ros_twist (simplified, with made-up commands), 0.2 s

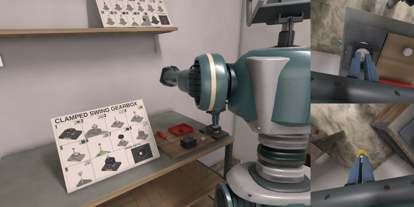R 461 -134 133, -1 0 -100, -2 100 0, 5. L 464 69 71, 1 0 -100, -55 83 0, 10. Base. Camera -549 346 530, 95 6 -30, 5 -100 -6

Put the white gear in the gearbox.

right_twist: {linear: {x: 0.000, y: 0.000, z: 0.000}, angular: {x: 0.00, y: 0.00, z: 0.00}}
right_gripper: {position: 0.000}
left_twist: {linear: {x: 0.000, y: 0.000, z: -0.025}, angular: {x: 0.00, y: 0.00, z: 0.00}}
left_gripper: {position: 0.000}
cmd_vel: {linear: {x: 0.000, y: 0.000}, angular: {z: 0.00}}
